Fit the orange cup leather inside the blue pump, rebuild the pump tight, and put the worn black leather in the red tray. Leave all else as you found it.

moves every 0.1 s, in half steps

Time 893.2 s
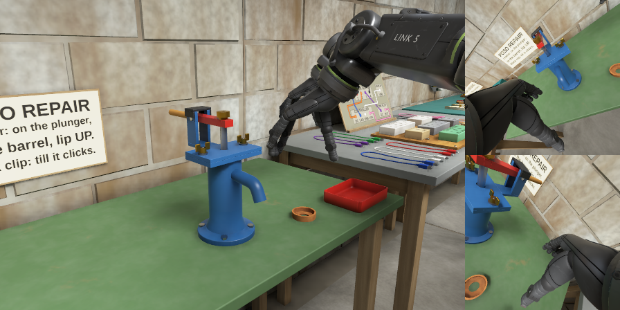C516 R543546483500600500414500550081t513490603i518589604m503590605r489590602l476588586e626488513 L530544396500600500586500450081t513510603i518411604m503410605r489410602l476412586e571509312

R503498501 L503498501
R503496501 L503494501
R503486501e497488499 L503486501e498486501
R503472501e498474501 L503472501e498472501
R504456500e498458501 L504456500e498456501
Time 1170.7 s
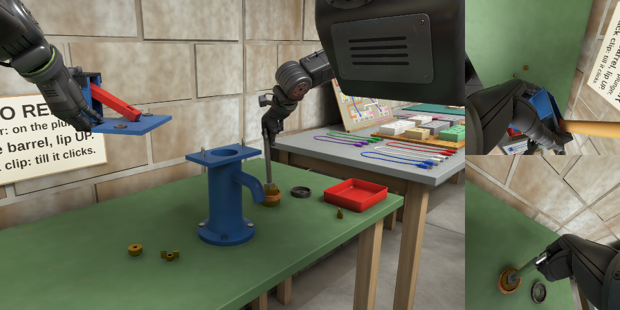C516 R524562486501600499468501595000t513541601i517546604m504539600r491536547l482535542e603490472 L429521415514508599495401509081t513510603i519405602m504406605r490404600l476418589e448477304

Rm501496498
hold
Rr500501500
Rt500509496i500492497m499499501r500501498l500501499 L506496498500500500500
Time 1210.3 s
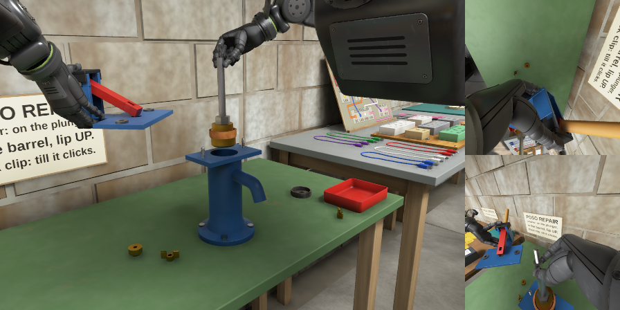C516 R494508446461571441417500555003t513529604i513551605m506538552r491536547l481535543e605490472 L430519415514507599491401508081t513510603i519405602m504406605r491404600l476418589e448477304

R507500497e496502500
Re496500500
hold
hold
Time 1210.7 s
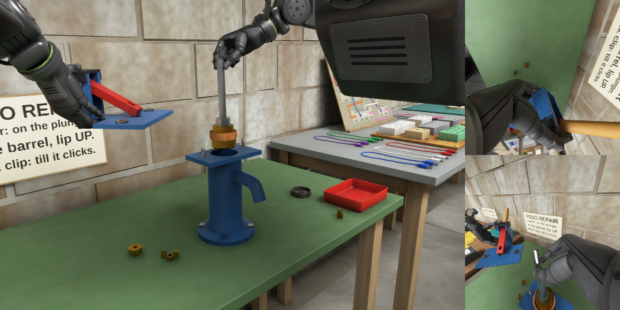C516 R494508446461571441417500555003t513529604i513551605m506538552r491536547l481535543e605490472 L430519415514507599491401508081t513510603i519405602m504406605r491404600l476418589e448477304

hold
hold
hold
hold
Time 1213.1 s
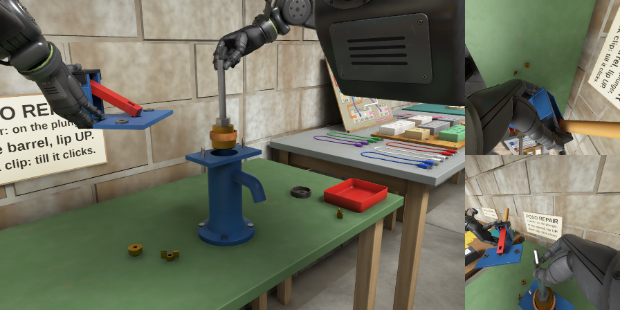C516 R494509446461571441417500555003t513529604i513551605m506538552r491536547l481535543e605491472 L430519415514507599491401508081t513510603i519405602m504406605r491404600l476418589e448477304

R507500497
R506500498
R507500497
R507498497
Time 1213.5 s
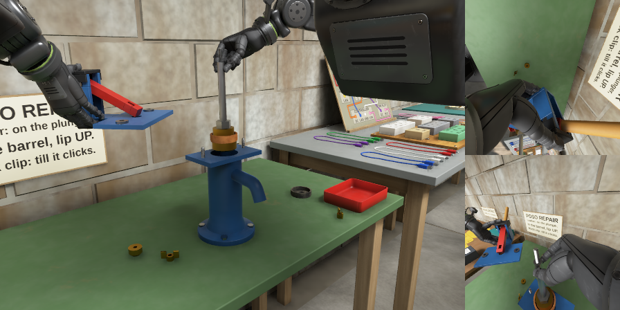C516 R494510446461571441417500555003t513529604i513551605m506538552r491536547l481535543e605491472 L430519415514507599491401508081t513510603i519405602m504406605r491404600l476418589e448477304

R508498499
R506500500
R506500500
R506502498
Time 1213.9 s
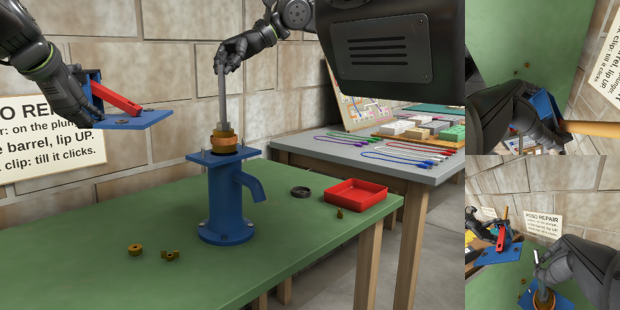C516 R494511446461571441417500555003t513529604i513551605m506538552r491536547l481535543e605492472 L430519415514507599491401508081t513510603i519405602m504406605r491404600l476418589e448477304

R507502497
R507504497
R508504499
R506506500
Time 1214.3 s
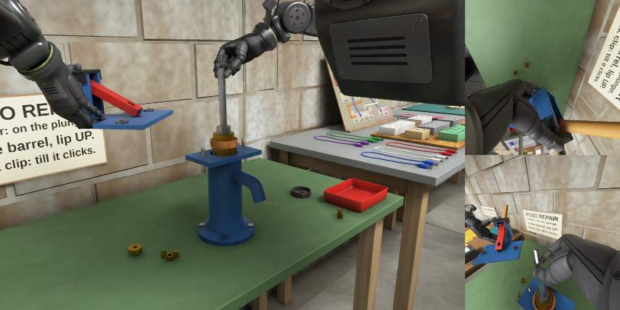C516 R494513446461571441417500555003t513529604i513551605m506538552r491536547l481535543e605493471 L430519415514507599491401508081t513510603i519405602m504406605r491404600l476418589e448477304

R506506500
R506506498
R507504497
R507502497
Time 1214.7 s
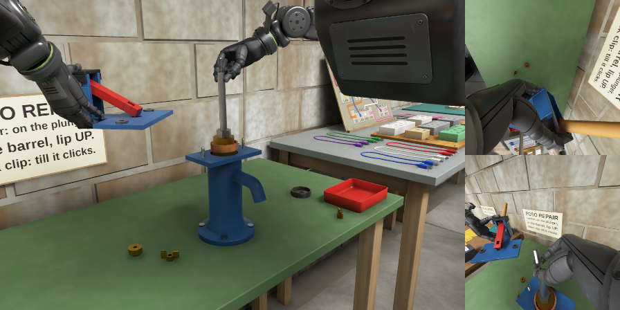C516 R494515446461571441417500555003t513529604i513551605m506538552r491536547l481535543e605494471 L430520415514507599491401508081t513510603i519405602m504406605r491404600l476418589e448477304

R507502497
hold
R506498500
R506496500
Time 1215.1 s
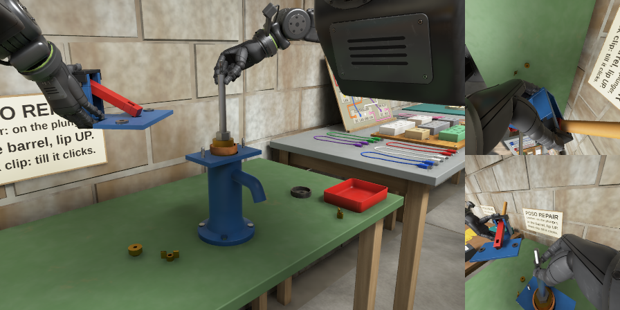C516 R494516446461571441417500555003t513529604i513551605m506538552r491536547l481535543e606495471 L430519415514507599491401508081t513510603i519405602m504406605r491404600l476418589e448477304

hold
hold
hold
hold
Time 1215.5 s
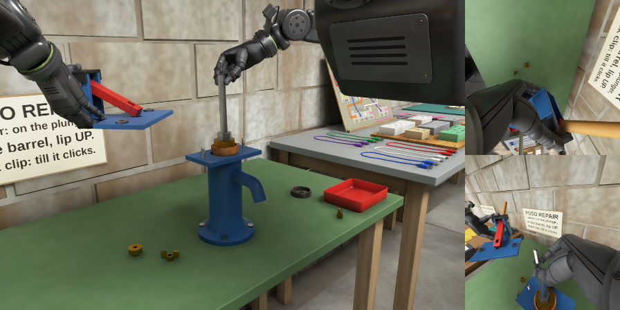C516 R494516446461571441417500555003t513529604i513551605m506538552r491536547l481535543e606495471 L430519415514507599491401508081t513510603i519405602m504406605r491404600l476418589e448477304

hold
hold
hold
Rt509534481
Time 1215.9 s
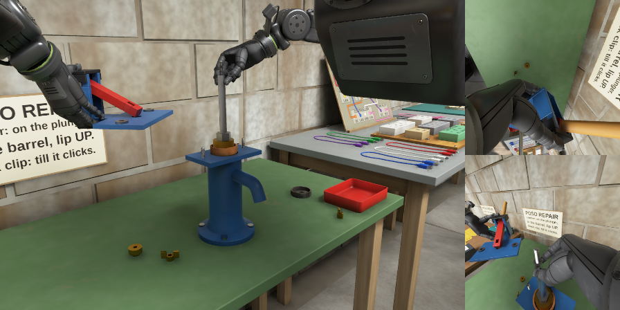C516 R494516446461571441417500555003t513529604i513551605m506538552r491536547l481535543e606495471 L430520415514507599491401508081t513510603i519405602m504406605r491404600l476418589e448477304

hold
hold
hold
hold
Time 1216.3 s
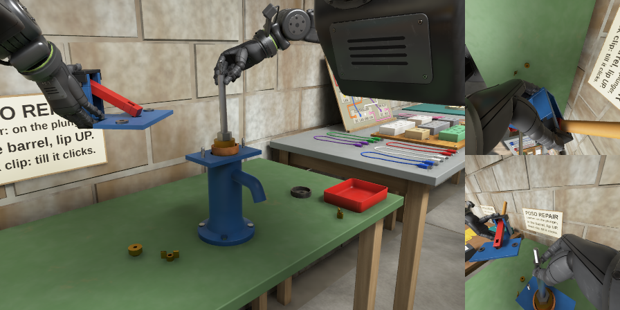C516 R494516446461571441417500555003t514529604i513550605m506538552r491536547l481535543e606495471 L430519415514507599491401508081t513510603i519405602m504406605r491404600l476418589e448477304

hold
hold
hold
hold
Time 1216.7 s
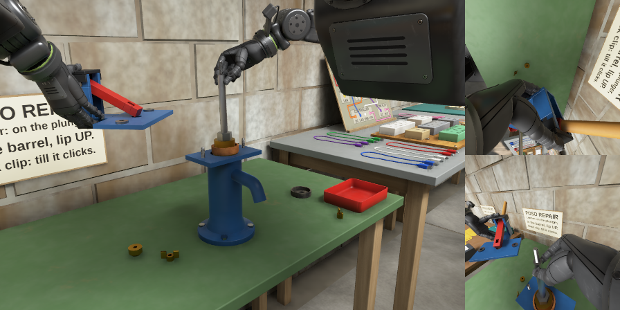C516 R494516446461571441417500555003t514529604i513550605m506538552r491536547l481535543e606495471 L430519415514507599491401508081t513510603i519405602m504406605r491404600l476418589e448477304

R506494498
hold
R506496498
R507496497
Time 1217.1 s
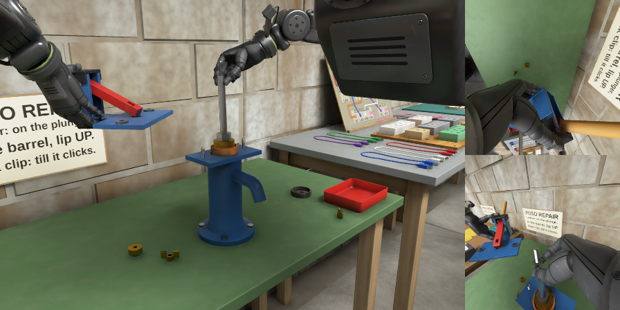C516 R494517446461571441417500555003t514529604i513550605m506538552r491536547l481535543e605495471 L430519415514507599491401508081t513510603i519405602m504406605r491404600l476418589e448477304

R507496497
R507496497
R506498500
R506500500t506534481i509464476
R506504498
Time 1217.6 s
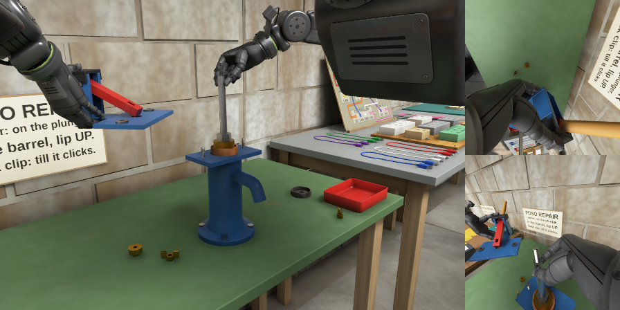C516 R494517446461571441417500555003t514529604i513550605m506538552r491536547l481535543e606495471 L430519415514507599491401508081t513510603i519405602m504406605r491404600l476418589e448477304

R506492498 L506496498500500500500
hold
hold
hold
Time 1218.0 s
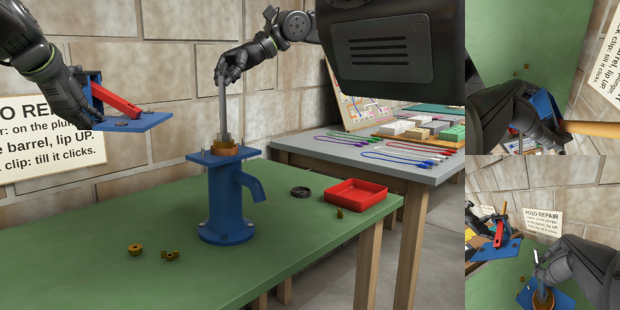C516 R494517446461571441417500555003t514529604i513550605m506538552r491536547l481535543e605495471 L430520415514507599493401508081t513510603i519405602m504406605r491404600l476418589e448477304

hold
R507494497
hold
hold
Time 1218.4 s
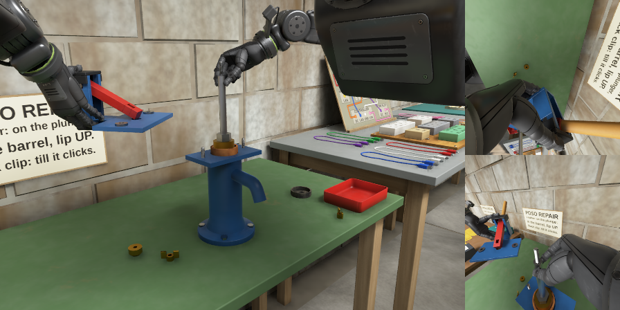C516 R494517446461571441417500555003t514529604i513550605m506538552r491536547l481535543e606495471 L430520415514507599493401508081t513510603i519405602m504406605r491404600l476418589e448477304

R506490498
R506486498
R506484498
hold
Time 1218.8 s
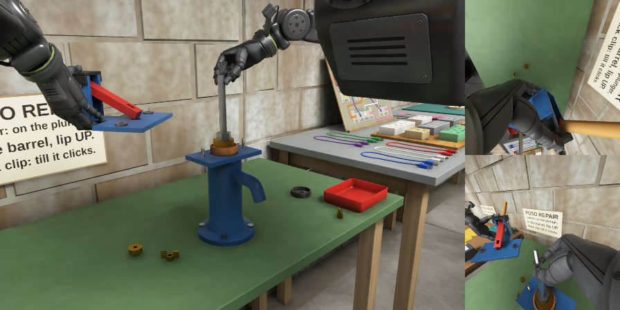C516 R494516446461571441417500555003t513529604i513550605m506538552r491536547l481535543e605495471 L430520415514507599493401508081t513510603i519405602m504406605r491404600l476418589e448477304

hold
hold
hold
hold
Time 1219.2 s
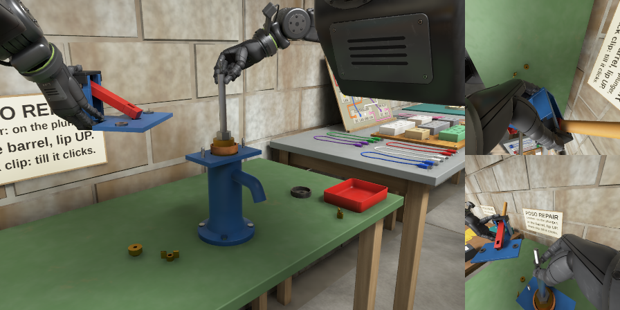C516 R494516446461571441417500555003t513529604i513550605m506538552r491536547l481535543e605495471 L430520415514507599493401508081t513510603i519405602m504406605r491404600l476418589e448477304

hold
hold
hold
hold
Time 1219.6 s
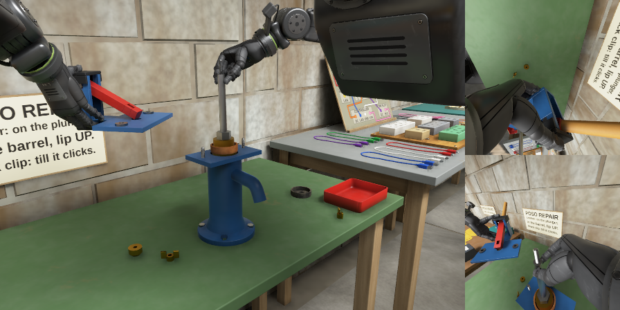C516 R494516446461571441417500555003t513529604i513550605m506538552r491536547l481535543e605495471 L430520415514507599493401508081t513510603i519405602m504406605r491404600l476418589e448477304

hold
hold
hold
hold
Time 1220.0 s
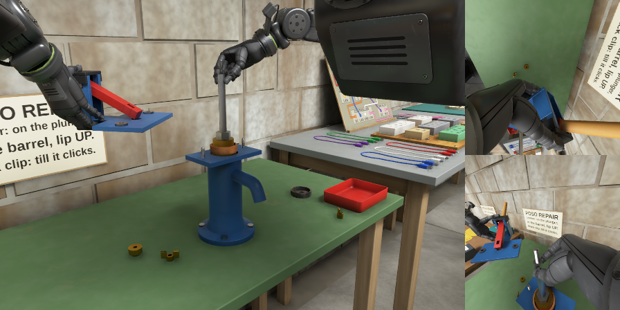C516 R494516446461571441417500555003t513529604i513550605m506538552r491536547l481535543e605495471 L430520415514507599493401508081t513510603i519405602m504406605r491404600l476418589e448477304

hold
hold
hold
hold
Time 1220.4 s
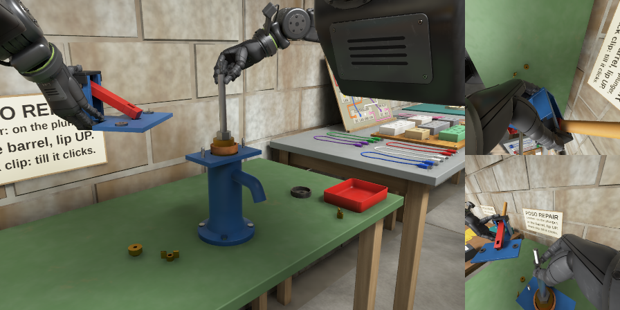C516 R494516446461571441417500555003t513529604i513550605m506538552r491536547l481535543e605495471 L430520415514507599493401508081t513510603i519405602m504406605r491404600l476418589e448477304

hold
hold
hold
hold
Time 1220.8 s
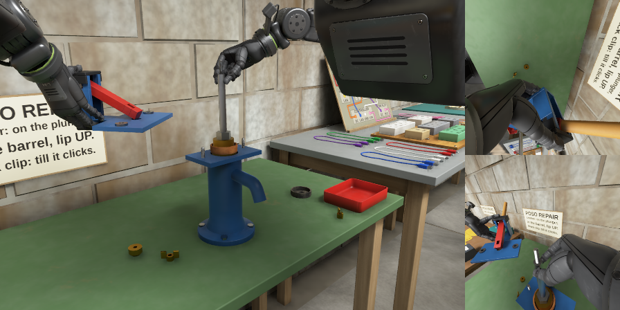C516 R494516446461571441417500555003t513529604i513550605m506538552r491536547l481535543e605495471 L430520415514507599493401508081t513510603i519405602m504406605r491404600l476418589e448477304

hold
hold
hold
hold
hold
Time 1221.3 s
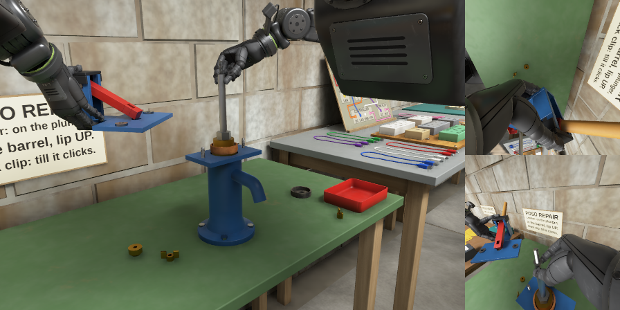C516 R494516446461571441417500555003t513529604i513550605m506538552r491536547l481535543e605495471 L430520415514507599493401508081t513510603i519405602m504406605r491404600l476418589e448477304

hold
hold
hold
hold
hold
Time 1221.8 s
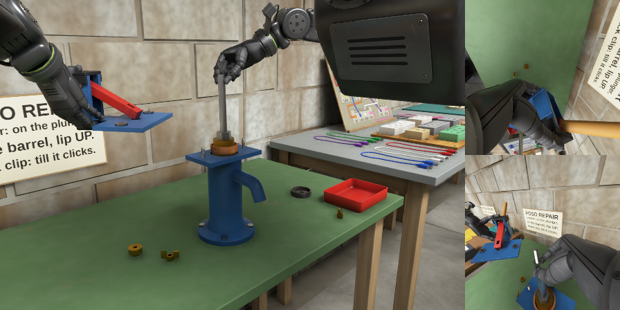C516 R494516446461571441417500555003t513529604i513550605m506538552r491536547l481535543e605495471 L430520415514507599493401508081t513510603i519405602m504406605r491404600l476418589e448477304

R507494497
R506496498
R506498500
R506500500
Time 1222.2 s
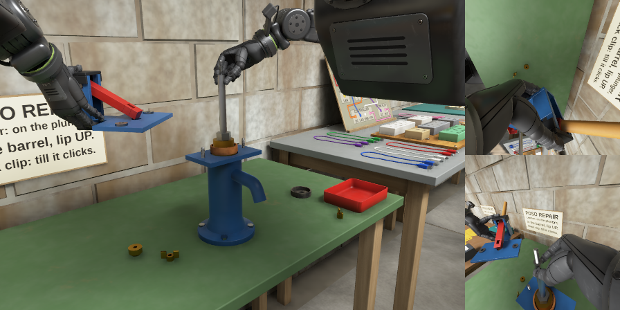C516 R494516446461571441417500555003t513529604i513550605m506538552r491536547l481535543e605495471 L430520415514507599493401508081t513510603i519405602m504406605r491404600l476418589e448477304

hold
R507500497
R507500497
R507500497
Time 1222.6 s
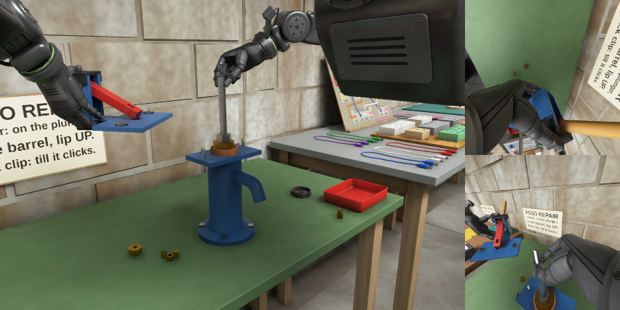C516 R494518446461571441417500555003t513529604i513550605m506538552r491536547l481535543e606496471 L430520415514507599493401508081t513510603i519405602m504406605r491404600l476418589e448477304

R506500500
R506502500
R506504498
hold
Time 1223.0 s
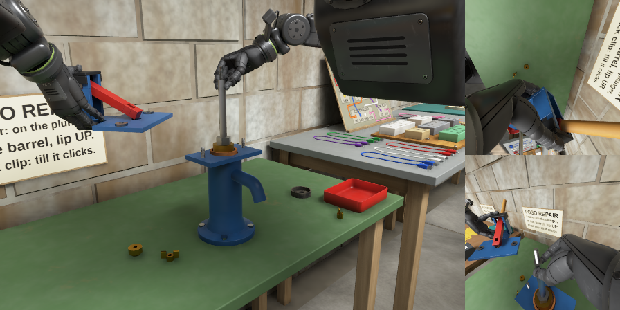C516 R494519446461571441417500555003t513529604i513550605m506538552r491536547l481535543e606496470 L430520415514507599493401508081t513510603i519405602m504406605r491404600l476418589e448477304

hold
hold
hold
hold
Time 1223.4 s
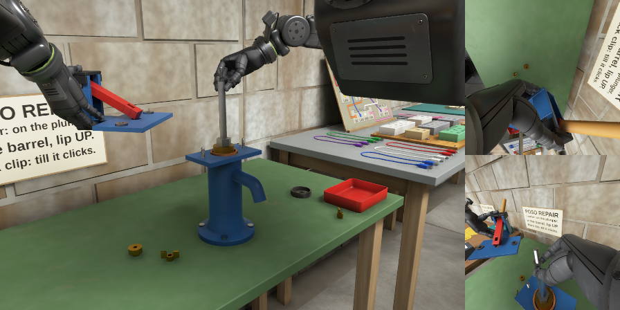C516 R494520446461571441417500555003t513529604i513550605m506538552r491536547l481535543e606497470 L430520415514507599493401508081t513510603i519405602m504406605r491404600l476418589e448477304

R506516500
R506538500
R508562499
R508570499
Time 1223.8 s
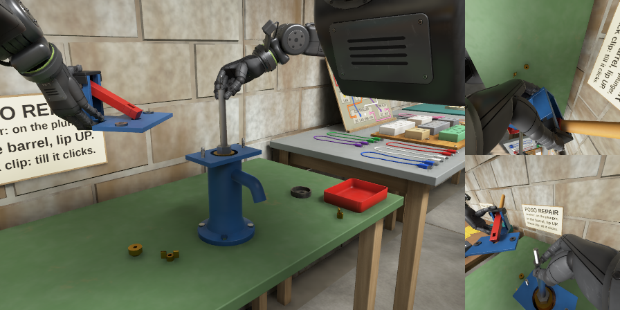C516 R494526446461571441417500555003t513529604i513550605m506538552r491536547l481535543e606500469 L430520415514507599493401508081t513510603i519405602m504406605r491404600l476418589e448477304

R506576498
R506572498
R506558498e496524491
R508542499e497516493
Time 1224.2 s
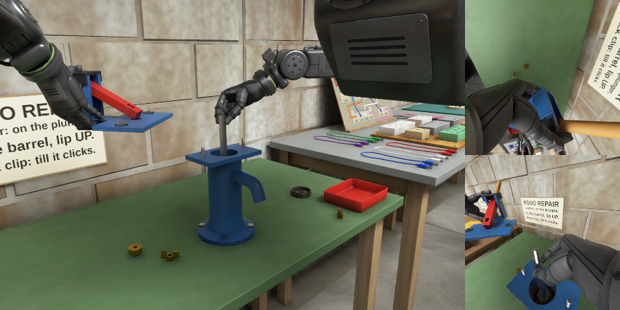C516 R494538446462571441416500555003t513529604i513550605m506538552r491536547l481535543e606506467 L430520415514507599493401508081t513510603i519405602m504406605r491404600l476418589e448477304

R508528499e496510495
R508520499e496510495
R506510498e495504498
Re496502500
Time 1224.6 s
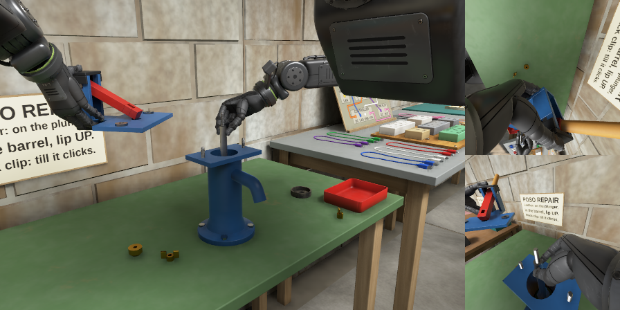C516 R494544446461571441417500555003t513529604i513550605m506538552r491536547l481535543e606508466 L430520415514507599493401508081t513510603i519405602m504406605r491404600l476418589e448477304

hold
hold
hold
hold
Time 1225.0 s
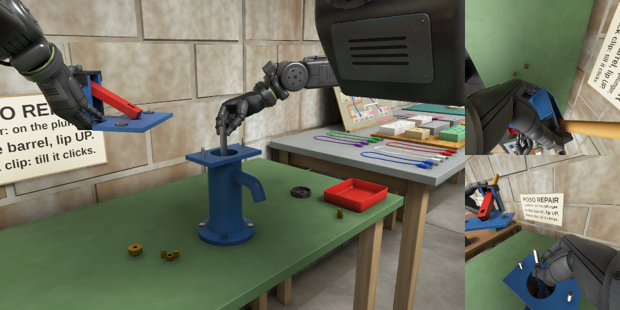C516 R494544446461571441417500555003t514529604i513550605m506538552r491536547l481535543e606508466 L430520415514507599493401508081t513510603i519405602m504406605r491404600l476418589e448477304

hold
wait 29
R506494500
hold
hold
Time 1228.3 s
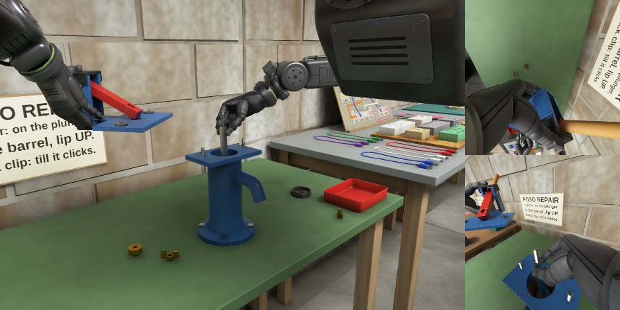C516 R494544446461571441417500555003t514529604i513550605m506538552r491536547l481535543e606508466 L430520415514507599493401508081t513510603i519405602m504406605r491404600l476418589e448477304

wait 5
R506498498t505529486i508468481
Rt502513496i503485495
Rt500500499i500501500
Rt500499500
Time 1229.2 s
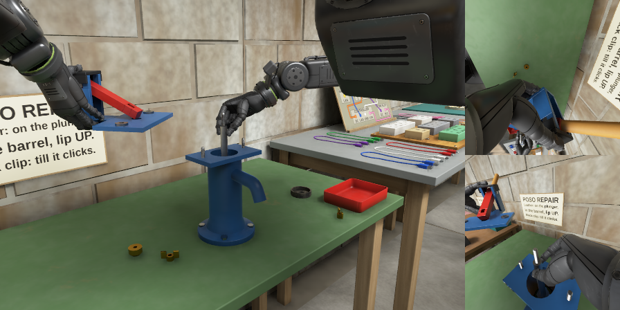C516 R494544446461571441417500555006t513526604i513552606m506538552r491536547l481535543e606508466 L430520415514507599493401508081t513510603i519405602m504406605r491404600l476418589e448477304

Rt500499500i499502500
Rt500499500i499502500
Rt501497500i500504500
Rt501491500i500509500m500500502r500500503l500500502
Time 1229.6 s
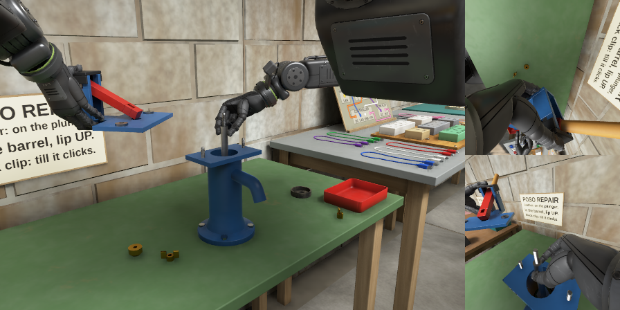C516 R494544446461571441417500555011t513523604i513555606m506538552r491536547l481535543e606508466 L430520415514507599493401508081t513510603i519405602m504406605r491404600l476418589e448477304

Rt500487500i500512500m500500505r500498505l501498504
Rt499491500r500499503l501497504
Rm500499506r500499504l500498504
Rm500499506r500499504l500500502
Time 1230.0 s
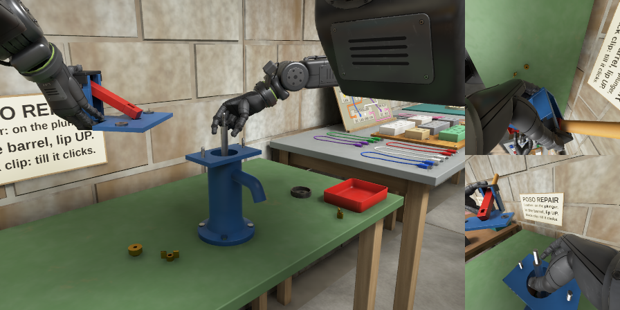C516 R494544446461571441417500555026t513513605i513566606m506537559r492535553l482533548e606508466 L430520415514507599493401508081t513510603i519405602m504406605r491404600l476418589e448477304

Rm500499504l500500501
Rl501500501
Rm500500501
R513494512l500500501
R525490529l500500501
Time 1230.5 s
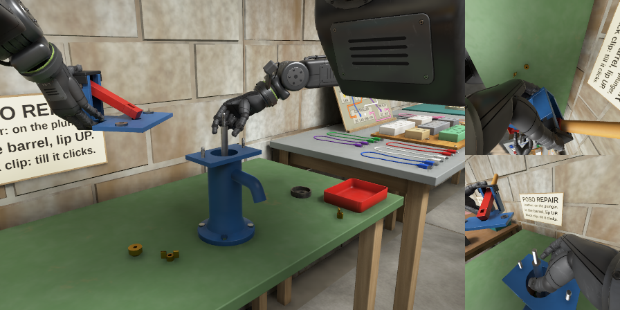C516 R495544446461571441417500555026t513512604i513566606m506537562r492534555l482533549e607508466 L430520415514507599493401508081t513510603i519405602m504406605r491404600l476418589e448477304

R541484542504498500500
R553480545512494497500
R563478537521488493500
R564478524529484490500 L506492500
